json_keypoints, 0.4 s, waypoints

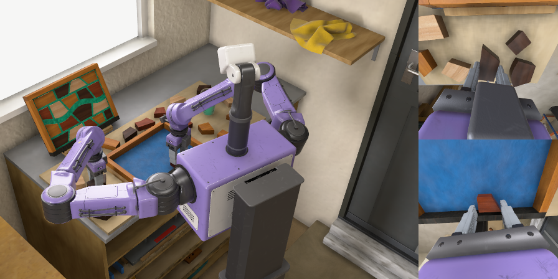R 419 -23 64, 0 0 -100, 37 -93 0, 53. L 446 307 73, 0 0 -100, -100 -5 0, 38. Base. Camera -858 768 1457, 61 -45 -65, -55 -83 5
{"right": {"points": [419.4, -23.1, 184.1, 405.7, 11.5, 64.3, 432.5, -56.6, 63.9]}, "left": {"points": [446.8, 307.3, 192.7, 417.2, 305.2, 72.8, 475.5, 308.4, 72.6]}, "base": [0.0, 0.0, 0.000]}

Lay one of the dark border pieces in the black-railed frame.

{"right": {"points": [435.9, -49.9, 205.3, 439.9, -10.5, 85.4, 432.1, -88.3, 85.1]}, "left": {"points": [425.0, 228.5, 219.2, 397.2, 224.0, 99.3, 452.3, 231.9, 99.2]}, "base": [0.0, 0.0, 0.001]}
